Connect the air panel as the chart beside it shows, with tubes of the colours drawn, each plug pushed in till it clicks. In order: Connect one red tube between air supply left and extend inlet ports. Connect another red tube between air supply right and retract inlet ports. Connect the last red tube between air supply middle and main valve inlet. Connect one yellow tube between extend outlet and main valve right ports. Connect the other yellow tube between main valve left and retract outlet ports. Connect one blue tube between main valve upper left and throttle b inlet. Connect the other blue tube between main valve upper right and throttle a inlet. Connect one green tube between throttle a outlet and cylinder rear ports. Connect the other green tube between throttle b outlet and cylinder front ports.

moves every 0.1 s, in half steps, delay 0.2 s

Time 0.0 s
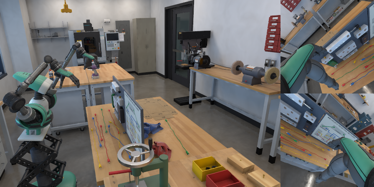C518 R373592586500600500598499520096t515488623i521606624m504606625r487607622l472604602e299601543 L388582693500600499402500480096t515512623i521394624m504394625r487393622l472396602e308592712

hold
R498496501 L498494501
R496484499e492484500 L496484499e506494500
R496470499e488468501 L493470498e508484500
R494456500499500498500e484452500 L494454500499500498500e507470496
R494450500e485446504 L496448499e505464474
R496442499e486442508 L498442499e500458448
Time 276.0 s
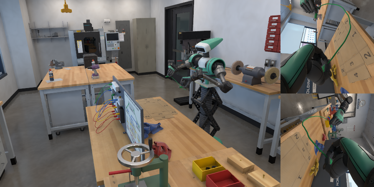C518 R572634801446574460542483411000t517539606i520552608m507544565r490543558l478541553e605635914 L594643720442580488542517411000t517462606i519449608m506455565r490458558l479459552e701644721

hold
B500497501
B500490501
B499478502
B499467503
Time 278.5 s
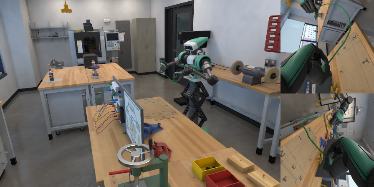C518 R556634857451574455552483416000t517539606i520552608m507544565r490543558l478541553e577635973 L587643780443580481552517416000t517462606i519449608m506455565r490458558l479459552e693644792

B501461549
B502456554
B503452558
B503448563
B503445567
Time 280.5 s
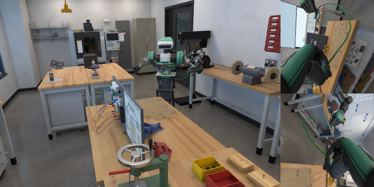C518 R561634859512574434599483499000t517539606i520552608m507544565r490543558l478541553e474635938 L643643844486580442599517499000t517462606i519449608m506455565r490458558l479459552e690644940

B503442572
B503445568
B503448564
B503451559
B503455554
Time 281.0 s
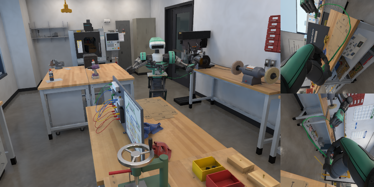C518 R562634860528574439596483523000t517539606i520552608m507544565r490543558l478541553e458635915 L645643865500580440596517523000t517462606i519449608m506455565r490458558l479459552e667644970

B502459549
B501464544
B501469538
B501474532
B501479525
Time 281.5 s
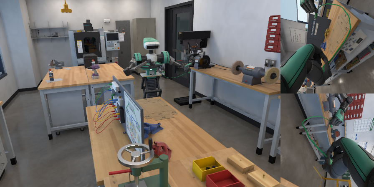C518 R562634860538574445590483539000t517539606i520552608m507544565r490543558l478541553e451635898 L643643880510580441591517539000t517462606i519449608m506455565r490458558l479459552e647644987

B500484519
B500489513
hold
B500495502
B500487500
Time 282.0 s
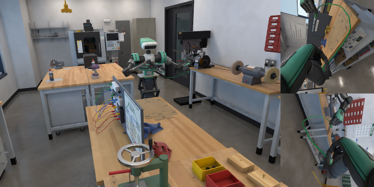C518 R562634860541574447588483545000t517539606i520552608m507544565r490543558l478541553e449635891 L642643885514580442588517545000t517462606i519449608m506455565r490458558l479459552e639644992

B500473500
B500460500
Lt501495498 B500450500
Lm500500499r500500499l500499500 B500444500
Lt501496498 B500442500
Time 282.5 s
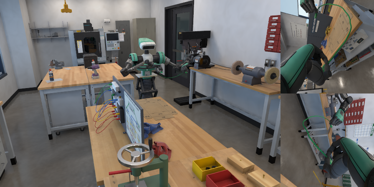C518 R550634856541574447588483545000t517539606i520552608m507544565r490543558l478541553e435635886 L630644881514580442588517545000t517462606i519449608m506455565r490458558l479459552e626644988

Lm500500501 B500444500
Lm500500501 B500448500
B500456500
B500466500
B500479500
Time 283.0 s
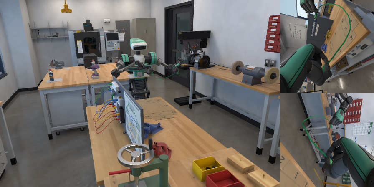C518 R522634848541574447588483545000t517539606i520552608m507544565r490543558l478541553e409635878 L602643872514580442588517545000t517462606i519449608m506456565r490458557l478459552e600644980

hold
hold
Lr500500501 B500501500
B500499500
B500497500
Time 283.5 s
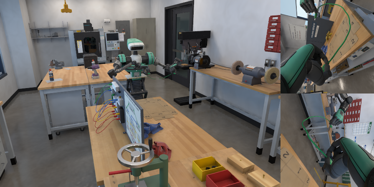C518 R519634847541574447588483545000t517539606i520552608m507544565r490543558l478541553e404635877 L599644871514580442588517545000t517462606i519449608m506456565r490458558l478459552e595644978

B500496500
Ll500501500 B500495500
B500495500
B500495500
B500495500
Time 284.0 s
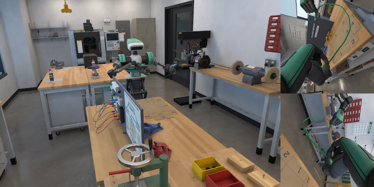C518 R516634846541574447588483545000t517539606i520552608m507544565r490543558l478541553e402635876 L596643870514580442588517545000t517462606i519449608m506456565r490458558l478459552e593644978

B500494500
B500493500
B500492500
B500492500
B500492500
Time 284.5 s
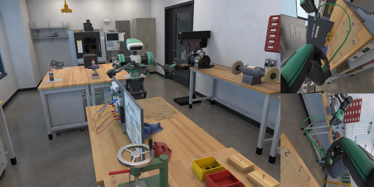C518 R513634845541574447588483545000t517539606i520552608m507544565r490543558l478541553e400635875 L593643870514580442588517545000t517462606i519449608m506456565r490458558l478459552e590644977

B500491500
B500490500
B500490500
B500490500
B500490500
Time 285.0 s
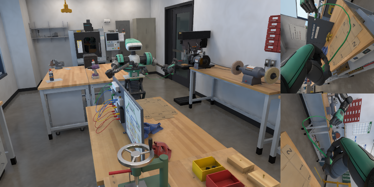C518 R508634843541574447588483545000t517539606i520552608m507544565r490543558l478541553e395635874 L588643868514580442588517545000t517462606i519449608m506456565r490458558l478459552e586644975

B500489500
B500489500
B500488500
B500489500
B500488500
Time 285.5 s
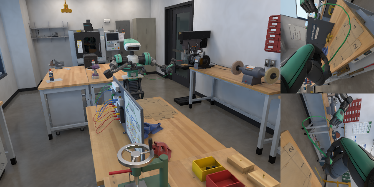C518 R504634842541574447588483545000t517539606i520552608m507544565r490543558l478541553e390635872 L584643867514580442588517545000t517462606i519449608m506456565r490458558l478459552e580644974

B500488500
B500488500
B500488500
B500488500
B500488500
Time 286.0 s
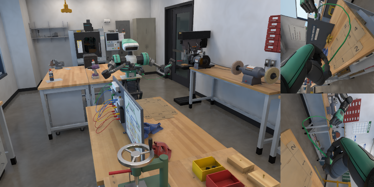C518 R498634840541574447588483545000t517539606i520552608m507544565r490543558l478541553e384635871 L578643865514580442588517545000t517462606i519449608m506456565r490458558l478459552e575644972

B500489500
B500488500
B500488500
B500489500
B500489500
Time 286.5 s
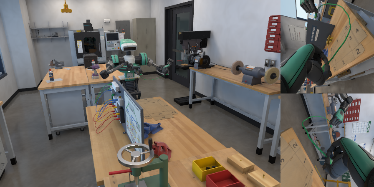C518 R492634838541574447588483545000t517539606i520552608m507544565r490543558l478541553e379635869 L572643863514580442588517545000t517462606i519449608m506456565r490458558l478459552e569644970

B500489500
B500489500
B500490500
B500491500
B500491500
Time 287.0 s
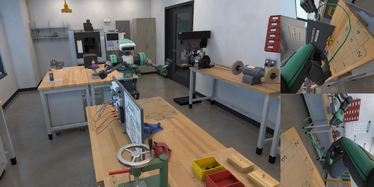C518 R486634837541574447588483545000t517539606i520552608m507544565r490543558l478541553e373635867 L566643861514580442588517545000t517462606i519449608m506456565r490458558l478459552e564644968

B500491500
B500491500
B500492500
B500493500
B500493500
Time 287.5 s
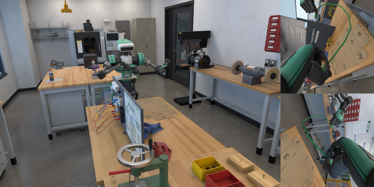C518 R483634835541574447588483545000t517539606i520552608m507544565r490543558l478541553e369635866 L563643860514580442588517545000t517462606i519449608m506456565r490458558l478459552e560644967

B500494500
B500495500
B500495500
B500495500
B500496500
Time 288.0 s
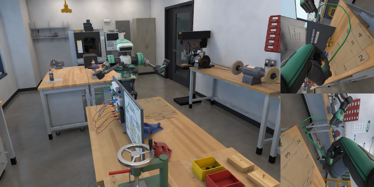C518 R480634835541574447588483545000t517539606i520552608m507544565r490543558l478541553e366635865 L560643859514580442588517545000t517462606i519449608m506456565r490458558l478459552e557644966

B500498500
B500498500
hold
hold
B500497500
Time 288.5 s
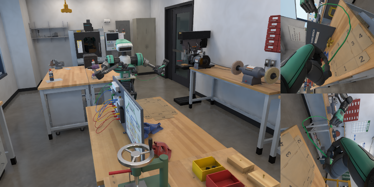C518 R479634834541574447588483545000t517539606i520552608m507544565r490543558l478541553e365635865 L559643859514580442588517545000t517462606i519449608m506456565r490458558l478459552e556644966

B500489500
B500476500
B500464500
B500453500
B500446500
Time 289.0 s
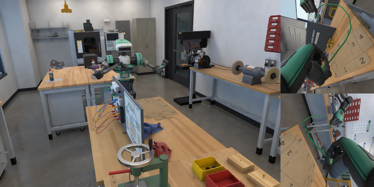C518 R473634832541574447588484545000t517539606i520552608m507544565r490543558l478541553e357635862 L553644857513580442588518545000t517462606i519449608m506456565r490458558l478459552e548644963

B500442500
B500443500
B500448500
B500455501
B500465500
